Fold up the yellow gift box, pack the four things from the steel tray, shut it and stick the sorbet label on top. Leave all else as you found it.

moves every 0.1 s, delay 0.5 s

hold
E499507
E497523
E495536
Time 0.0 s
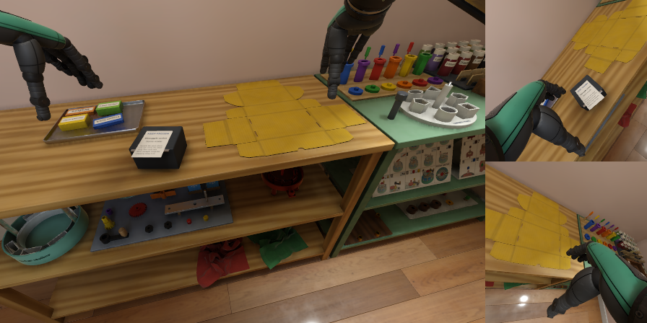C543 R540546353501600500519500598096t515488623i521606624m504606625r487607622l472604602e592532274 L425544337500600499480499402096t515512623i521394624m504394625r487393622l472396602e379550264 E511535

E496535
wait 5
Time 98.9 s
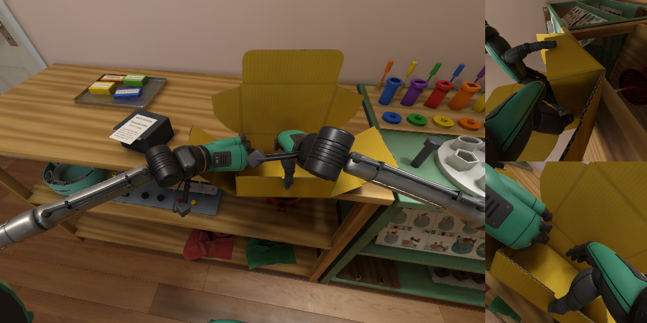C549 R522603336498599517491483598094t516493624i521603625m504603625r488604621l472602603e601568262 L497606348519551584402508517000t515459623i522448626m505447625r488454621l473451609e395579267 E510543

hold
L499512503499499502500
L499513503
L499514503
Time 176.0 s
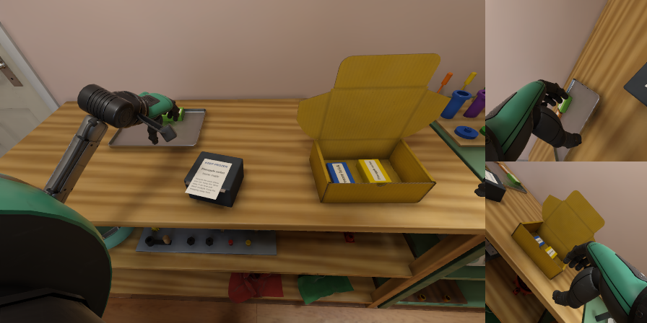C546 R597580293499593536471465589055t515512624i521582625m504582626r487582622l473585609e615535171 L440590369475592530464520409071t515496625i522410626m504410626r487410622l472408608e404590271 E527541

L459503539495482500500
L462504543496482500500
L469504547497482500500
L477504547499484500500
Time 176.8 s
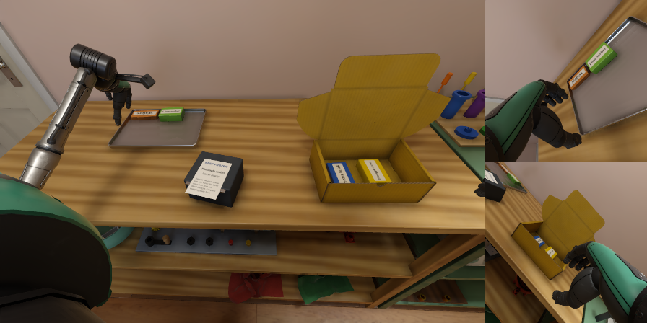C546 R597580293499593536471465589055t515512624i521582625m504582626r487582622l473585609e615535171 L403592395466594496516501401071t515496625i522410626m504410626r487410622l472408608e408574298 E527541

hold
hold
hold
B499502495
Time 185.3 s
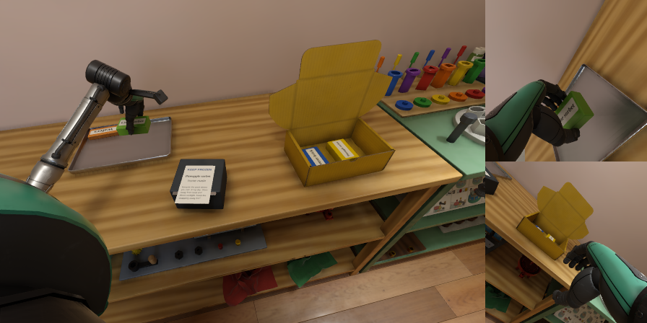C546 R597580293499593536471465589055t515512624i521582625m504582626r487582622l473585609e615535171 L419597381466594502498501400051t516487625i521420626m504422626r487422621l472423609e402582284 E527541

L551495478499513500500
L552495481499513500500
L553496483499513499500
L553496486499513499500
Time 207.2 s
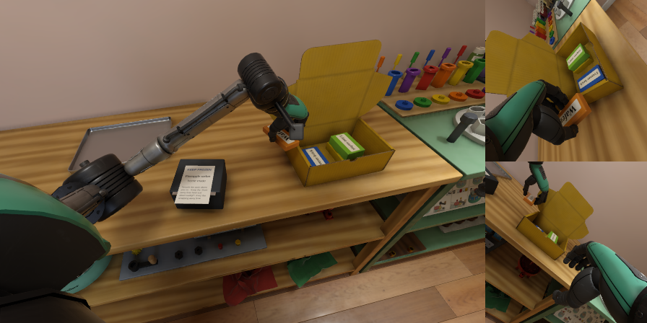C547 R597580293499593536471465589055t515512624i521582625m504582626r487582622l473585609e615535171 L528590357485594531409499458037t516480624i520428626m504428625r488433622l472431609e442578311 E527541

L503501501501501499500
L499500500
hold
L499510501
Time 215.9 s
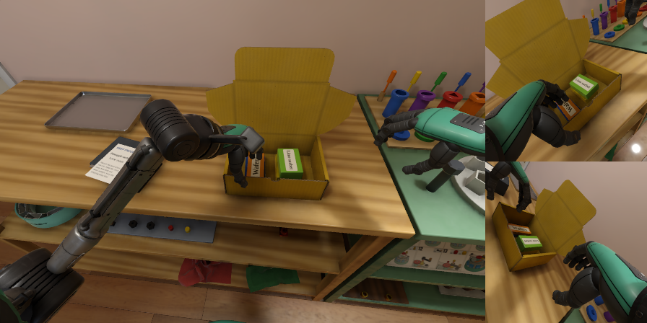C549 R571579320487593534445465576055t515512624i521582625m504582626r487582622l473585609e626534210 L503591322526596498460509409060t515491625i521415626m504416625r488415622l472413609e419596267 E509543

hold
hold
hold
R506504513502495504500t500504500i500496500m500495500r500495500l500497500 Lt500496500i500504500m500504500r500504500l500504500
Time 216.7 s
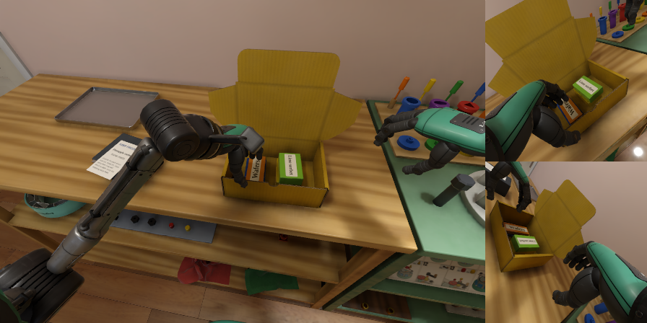C549 R571579320488593534445465576055t515512624i521582625m504582626r487582622l473585609e627534210 L503590322527596498460509409060t515491625i521415626m504416625r488415622l472413609e419596267 E509543

R510509535508488511500t500503500i500496500m500496500r500496500l500496500 L502515499t500497500i500505500m500504500r500504500l500504500
R507508536508488510500t500499499i501500500l500497500 L501515500t500501499m501500500
R504508537507489510500t500504499i500496500m500498499 L500516500500501500500t500496499i500505499m500502500
R497508537507489510500t500502500i500499500m500500499e472537547 L500516500t500498500i500501500m500501500
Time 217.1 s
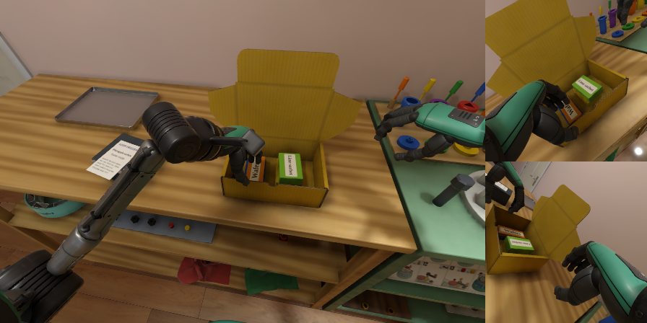C549 R576583333470588537440453565032t515523625i521570625m504570626r487570622l473574610e627543220 L504593322527596498460509409038t515481625i521426626m504427625r488427622l472425609e419597266 E509543

R492506533507490509500t500504500i500499500m500499500e468534545 L500515500t500496500i500502500
R492505520504494506500t501509498i500496499m500498499e477521529 L499509500t500492498i500503499m500502499
R497501507t500499500i500499500m500500501 Lt499500500i500499500m500500501
Rm500501500 Lm500500501
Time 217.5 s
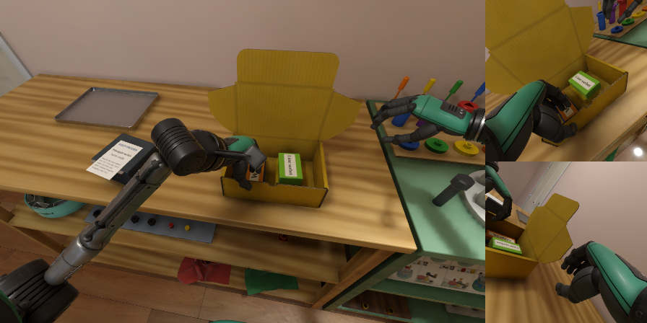C549 R578586348451578539439437549025t515526624i521567625m504566626r487567622l473569610e621558236 L504599322527596498460509409031t515477624i521432626m504430625r488431622l472428609e418598263 E509543

L501499498
Rt500498501
Ri500501500 Lt500501500m500500499
hold
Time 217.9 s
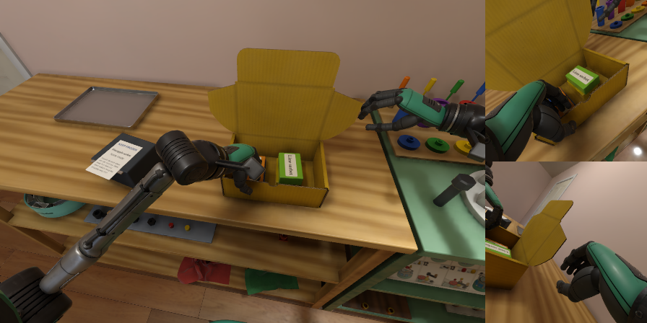C549 R575588356440570538441429539016t516533623i521564625m504564625r487566622l473569610e612567249 L504603322527596497460509409022t515471623i521435625m504432625r488431622l472429609e417598260 E509543

R499500500
hold
R500500500
hold
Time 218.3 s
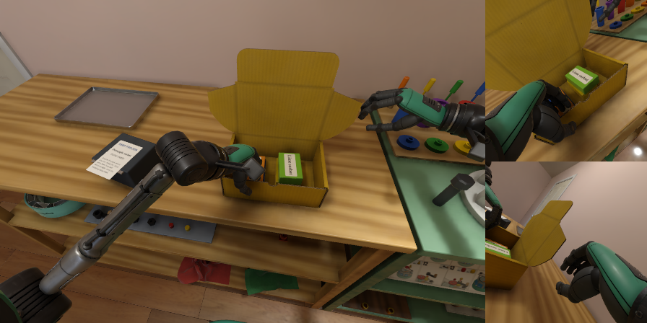C549 R575588356440571538441429539022t515528624i521565625m504566625r487566622l473569610e612567249 L504603322527596497460509409028t515475624i521432625m504432626r488431622l472429609e417598260 E509543

hold
Lt500495500i500505500m500504500r500505500l500505500
L499500500
L498500500i500506500m500504500r500505500l500505500
Lt500496500i500506500m500504500r500505500l500506500
L498499500t500497500i500506500m500504500r500505500l500506500
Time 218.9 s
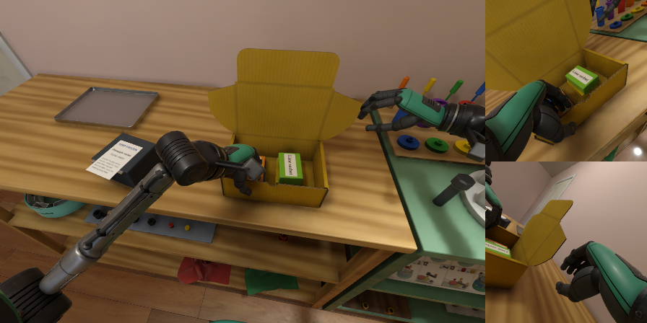C549 R575588356441571538441429539023t515528625i521566625m504566625r487566622l473569610e612567249 L504603322527596497460509409028t515475624i521432625m504432625r488431622l472429609e417598260 E509543

Lt500497500i500506500m500504500r500505500l500506500
L499500501t500496500i500506499m500504500r500505500l500506500
L499500501t500496500i500506499m500504500r500505500l500506500
L498500500t500496500i500506500m500504500r500505500l500506500
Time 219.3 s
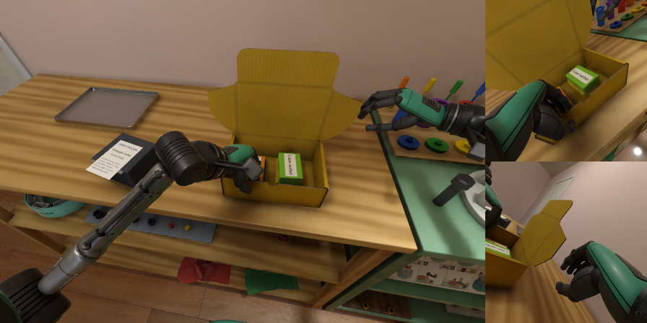C549 R575588356441571538441429539023t515528625i521566625m504566625r487566622l473569610e612567249 L504603322527596497460509409018t515470624i521438626m504436625r488437622l472435610e416598260 E509543

Lt500496500i500503500m500505500r500506500l501505500
L498500500t500496500i500499500m500505500
L498502500t500501500m500505500
L498503500t500499500i500504499m500499500r500503500l500502500
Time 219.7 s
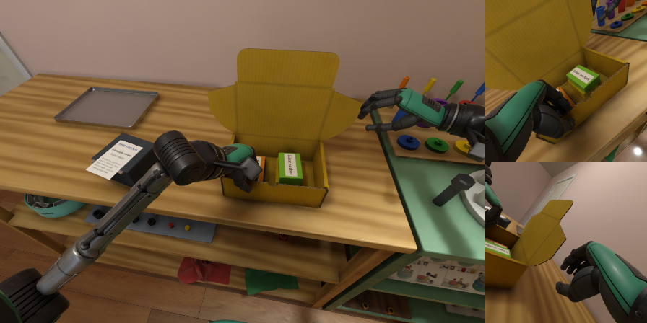C549 R575588356441571538441429539023t515528625i521566625m504566625r487566622l473569610e612567249 L503603322527596497460509409007t515466624i521445625m504441625r488443622l472442610e416598260 E509543

Lt501489496i500510497m500501499r500503500l500503500
L500501500t502478492i499515495m500503498
hold
Lt501484494i499511496m500502499
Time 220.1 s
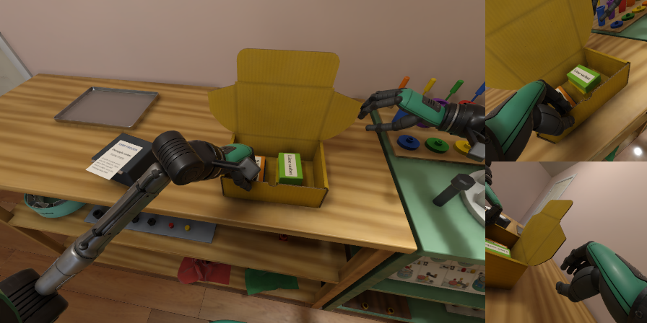C549 R575588356441571538441429539023t515528625i521566625m504566625r487566622l473569610e612567249 L503604322527596497460509409002t515463625i521445626m504447625r488449622l473447610e415598260 E509543

L500502500t501481492i499514494m500501499
L500504500t502479491i499516493m501502499
L500505500t502476489i498518492m501503498
L500505500t502475488
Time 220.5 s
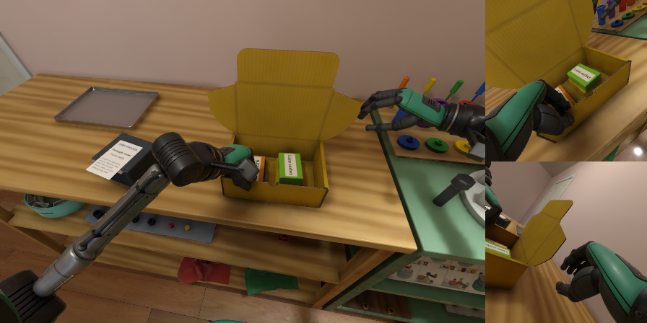C549 R575588356441571538441429539023t515528625i521566625m504566625r487566622l473569610e612567249 L503604322527596497460509409000t516461624i521446626m504449624r488452622l473450610e415598259 E509543

L501505500
L502505499t499475488
hold
hold
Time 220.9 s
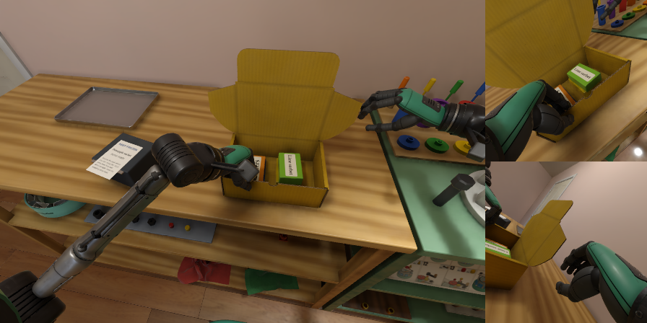C549 R575588356441571538441429539023t515528625i521566625m504566625r487566622l473569610e612567249 L502604322527596498460509409000t517460624i523446626m505449623r488452622l473450610e415598259 E509543

R484500501 Lt497474488i492518491m500501500
R470500500500501500500 L502506498
R471501491 Lt498475488i493519491l500500499
R483500481 Lt500476489l499500500
R490500475500498500500
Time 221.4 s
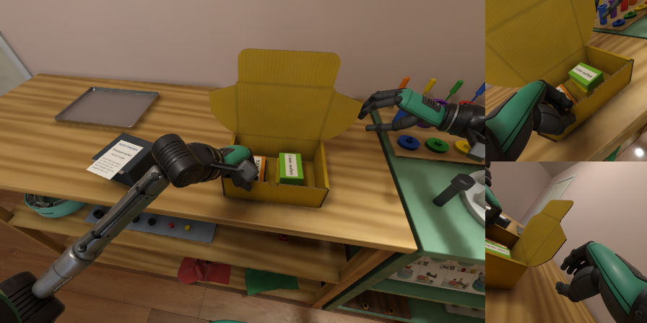C549 R575588356441571538441429539023t515528625i521566625m504566625r487566622l473569610e612567249 L502605323527596498460509409000t519461624i528447626m505450623r488452622l474451609e415598259 E509543

R491500475500495500500 L501506500
R489500478500493500500
R485500481500491500500e499504494 L501507500
R479500485500492500500 Lt499477489i495521490m500503498l501500499
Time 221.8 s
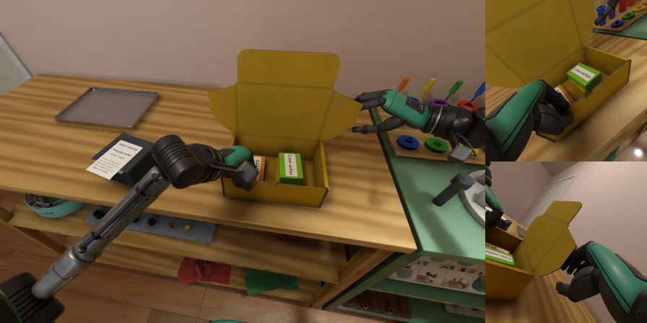C549 R565588353441571539441429539023t515528625i521566625m504566625r487566622l473569610e614568244 L502605322527596498460509409000t517459623i523446626m505449624r488452622l474451609e415598259 E509543

R473500490500494501500i501502501
R470500495500496500500i501504502
R468500499 Lt498477490l498500500
R468500502i501505501
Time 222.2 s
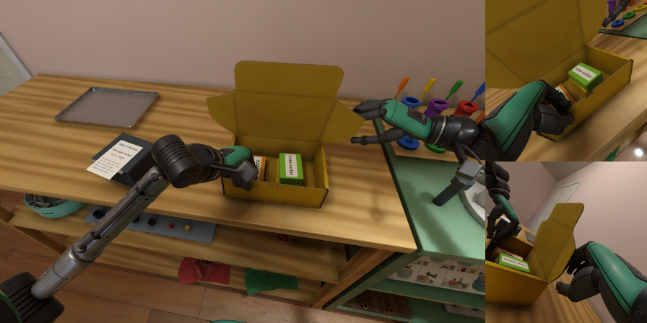C549 R561588344438571534438429534022t515528625i520564625m504566625r487566622l473569610e615569239 L502605322527596498460509409000t518460623i524446626m505449624r488452622l473450610e415598259 E509543

R470501503i500501500
R488500500500502500500i500499500m500504502
R508500493500504500500i500498500m500501501e509494487
R517501479499509500500i500499499e519487467
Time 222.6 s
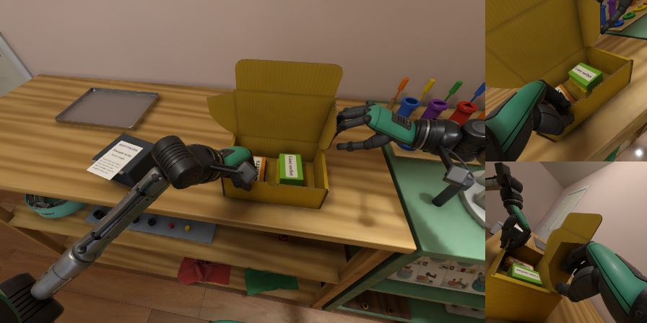C549 R550588341436571531436429531021t515528625i521566626m504563624r487566622l473569610e614571240 L502605323527596498460510409000t517459623i523446626m505449623r488452622l474450609e415598259 E509543

R513501469499511500500e521482456 Lt498478490m500503499l501500500
R505501475500508500500
Rm500500499
R500501500 Ll498500500
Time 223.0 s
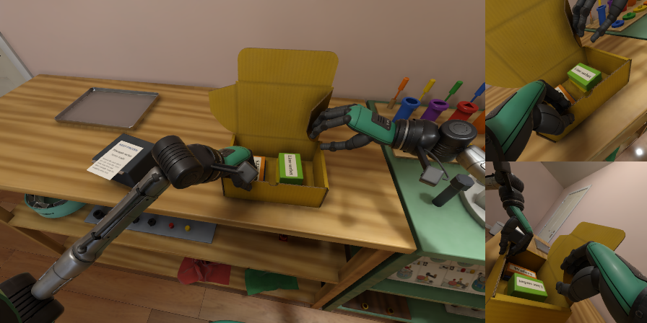C549 R545588340437571533437429532023t515528625i521566626m504566626r487566622l473569610e614571239 L503605323527596498460510409000t517459623i523446626m505449623r488452622l473450609e415598259 E509543

hold
Rt500497499i500503500m500503500r500503500l500502500 Lt498483493i497516493m500502499l499500500
Rt500497500r500504500 Lt499494498i499506498m500501500l501500500
Rr500504500 L500505500t500501500i500499500m500499500r500499500
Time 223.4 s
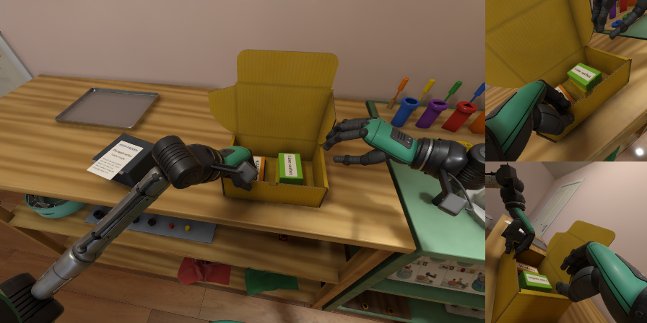C549 R548588331441571540441429539023t515528625i521566625m504566626r487566622l473569610e620566227 L502605323527596498460510409000t517459623i523446626m505449624r488452622l474450609e415598259 E509543

Rr500504500 Li501499500m500499500r500498500l501498500
L500500500t500502500i500499500m500498500r500497500l500497500
L498480499t500502500i500498500m500497500r500497500l500496500
L493462499501501499500t499506500i500492500m500494500r500493500l499493500
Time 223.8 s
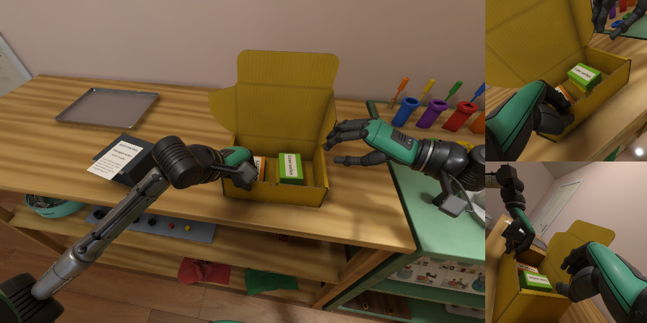C549 R548588331441571539441429539026t515526624i521568625m504567625r487567621l473570610e620566226 L502605323527596498460510409000t517460623i522446626m505449624r488452622l473450609e415598259 E509543

L479466504504505497500t498510501i499489499m500489501r500488500l499489500
L466481511508510495500t498508501i499492499l500491500
L459490516510513494500i499497499m500493501r500492500l500492500
Rr500500501 L458491519511514493500t499502500r500495500l499494500
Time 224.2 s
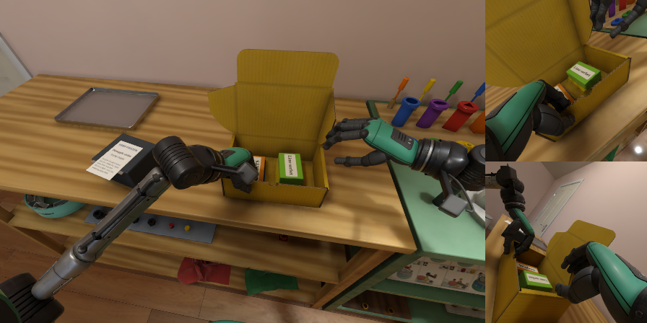C549 R548588331441571539441429539029t515525625i521569625m504568625r487570621l473571610e620566226 L502603322527596497460509409002t518462624i523443627m505447624r488449622l474447609e415598260 E509543

L460492522511513493500i499501500e471485479
Rr500499500 L462493525512513493500r500498500e480488485
L465494528512513493500e488492494
R499500500499501500500 L467495531511512493500e496496503
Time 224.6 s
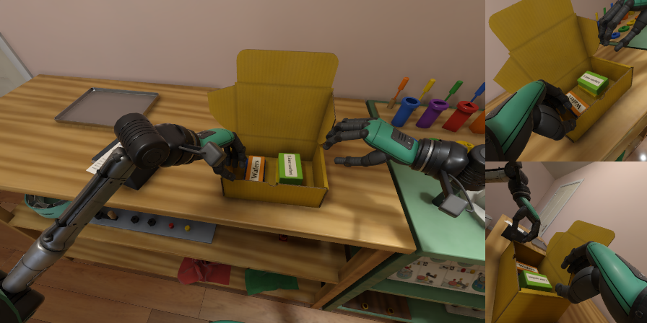C549 R548588331441571539441429539029t515525625i521569625m504568625r487571621l473571610e620566226 L491593326532595503450520416021t516471625i522434626m505436625r488437622l474437609e404593257 E509543

R492499497494505499500 L470496535511512493500
R485499493490510497500 L474497538511513493500
R481500490487512496500 L481498540511513494500
R482501489487513497500 L487499540511513494500
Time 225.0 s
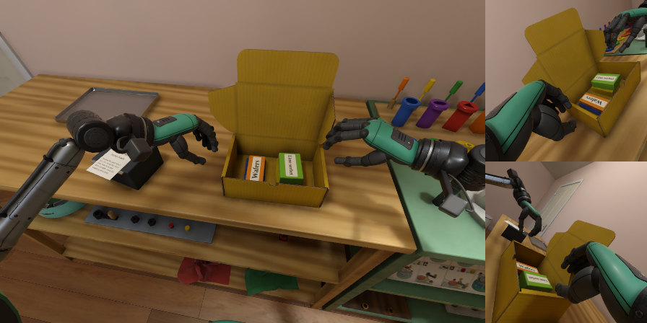C549 R548588331441571539441429539029t515525625i521569625m504568625r487570622l473571610e620566226 L475590337543590511438538431022t515472624i521434626m505435625r488434622l473433609e395587251 E509543

R486501492489511498500 L494501535510510495500
R490501494492509499500 L499502528508508496500
R491502494493507499500e502485506 L502502524506507497500
R489502493492507499500e501491506 L506501523506507497500
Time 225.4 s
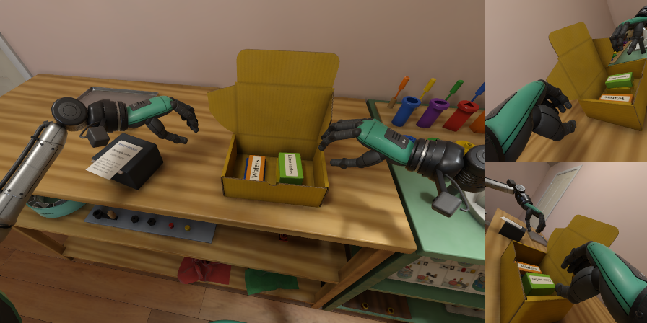C549 R544588328448577537444437554029t515525625i521569625m504568625r487569621l473571610e623558226 L465588352554583515432554450022t515472624i521434626m505435625r488434622l473432609e399587259 E509543

R486504492490509498500e498504506 L516503524508509495500
R484507493488512497500 L522504523509510495500
R485509494487514497500 L516502514506507497500
R486511494487514497500
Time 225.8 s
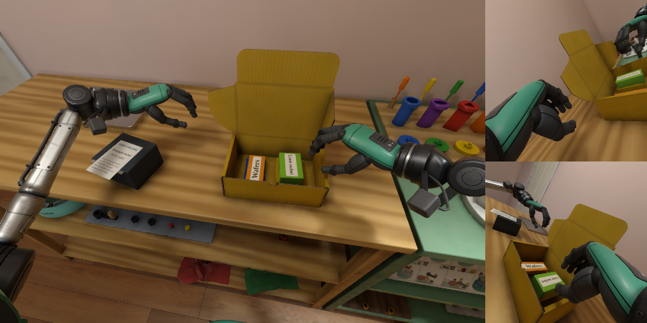C549 R538589325454582533451445568029t515525625i521569625m504568625r487569621l473571610e625549228 L465588365562577516430563467022t515472624i521434626m505435625r488434622l473432609e407587272 E509543

R487513494488514497500
R489515495488513497500 L499499499
R492517496487513497500
R495518498487513497500
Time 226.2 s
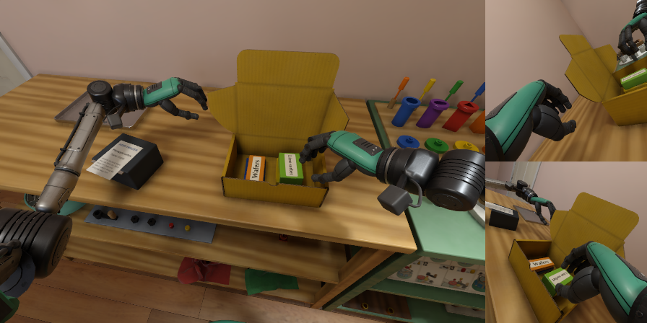C549 R533592322461589526461459582029t515525625i521569625m504568625r487569621l473571610e623553231 L472589373569571516431571482022t515472624i521434626m505435625r488434622l473432609e417584283 E509543

R496519499487513497500
R497518500489511497500
R499511500494506498500
R500503499498502499500
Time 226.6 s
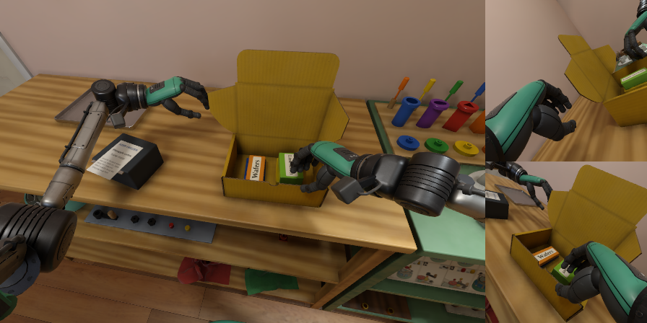C549 R529598320469594516477476594029t515525625i521569625m504568625r487569621l473571610e620560239 L472589373569571516431570482022t515472624i521434626m505435625r488434622l473432609e418584283 E509543

hold
hold
hold
hold
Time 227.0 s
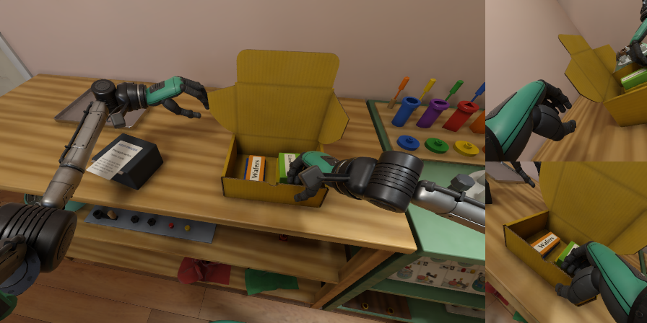C549 R527605319473596506490491599029t515525625i521569625m504568625r487569621l473571610e615565244 L472589373569571516431570482022t515472624i521434626m505435625r488434622l473432609e417584283 E509543

hold
R500500500 L499500500
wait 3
Rt500505499i500497500m500497500r500496500l500496500
Rt500506499i500496500m500496500r500495500l500495500
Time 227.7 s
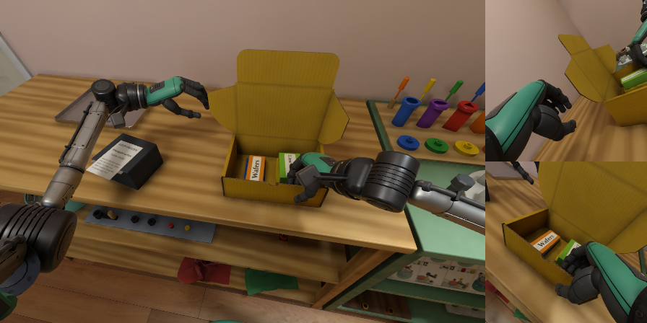C549 R527605319474596506491491599029t515525625i521569625m504568625r487569621l473571610e615565244 L472589373569571516431570482022t515472624i521434626m505435625r488434622l473432609e417584283 E509543

R501500500t500505500m500496500l500495500
R502500500t500503500i500496500m500496500r500495500l500495500
Rt500503500i500496500m500496500r500495500l500494500
R501499499t500503500i500496500m500496500r500495500l500494500
R501499499t500503500i500496500m500496500r500495500l500494500
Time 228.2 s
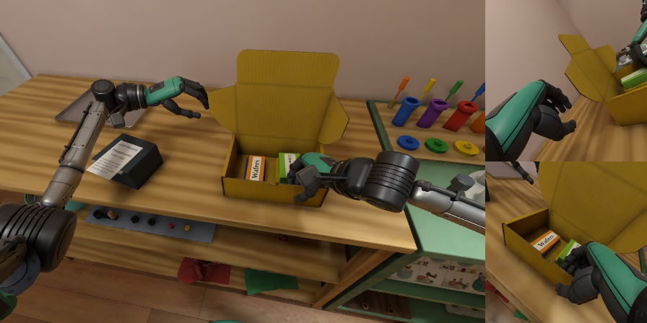C549 R527605319474596506491491599023t515528624i521566625m504566625r487566621l473568610e615565244 L472589373569571516431570482022t515472624i521434626m505435625r488434622l473432609e417584283 E509543

Rt500503500i500496500m500496500r500495500l500494500
R502500500t500504500i500496500m500496500r500495500l500494500
Rt500504500i500495500m500495500r500495500
R502500500t500504500i500495500m500495500r500495500
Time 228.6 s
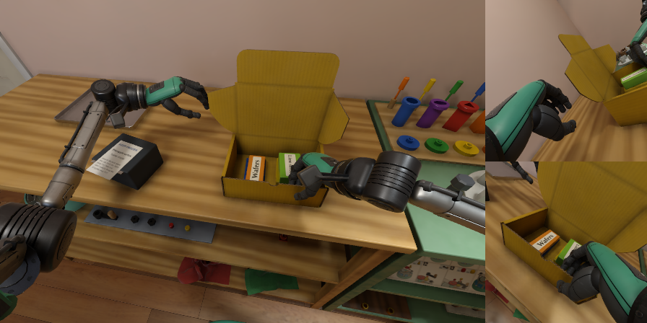C549 R528605319474596506491491599015t515532624i521562625m504561625r487561621l473561610e615565244 L472589373569571516431570482022t515472624i521434626m505435625r488434622l473432609e417584283 E509543

R501500499t500504500i500495500m500495500
R501500499t499504500i499500500m500496500
Rt500506498i499496498m500499499r500497500l500498500
Rt501516494i499490496m500498498
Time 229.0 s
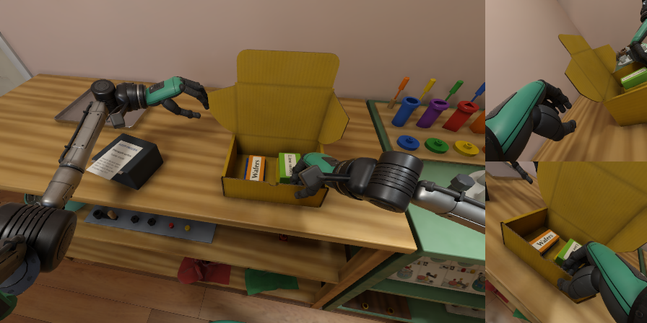C549 R529605319474596506491491599006t515536624i521557625m504556625r487555622l473554610e616564243 L472589373569571516431570482022t515472624i521434626m505435625r488434622l473432609e417584283 E509543

Rt503525488i499484493m501495496
Rt502520491i499486494m501495497
R501500500t501517493i499487495m501496498r500499500l500498499
R501503500
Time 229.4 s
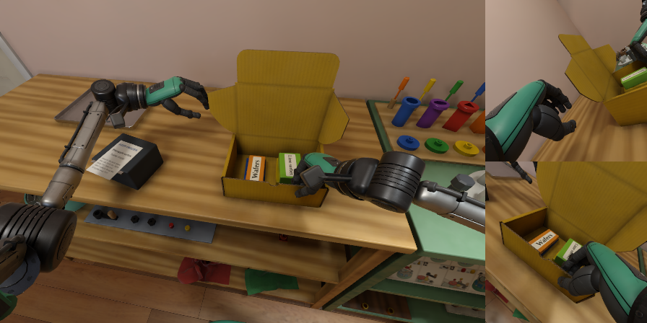C549 R529605319474596506491491599000t515539625i521556626m504552625r487551622l473553610e616564243 L472589373569571516431570482022t515472624i521434626m505435625r488434622l473432609e417584283 E509543

R500506500l499499500
R500508500t501519492i499486494m500495498
R501509500t501521490i499485494
Rt502524489i499483493m500494498
hold
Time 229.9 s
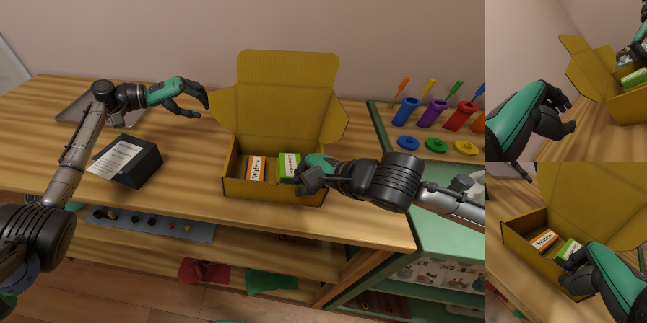C549 R529605319474596506491491599000t516541624i521555625m505552624r487549622l473550609e616564243 L472589373569571516431570482022t515472624i521434626m505435625r488434622l473432609e417584283 E509543

Rm500495498l498500500
Rl497500500
L504498499500499500500
R500509500 L514494495501498500500
R500508500 L521492489501498500500
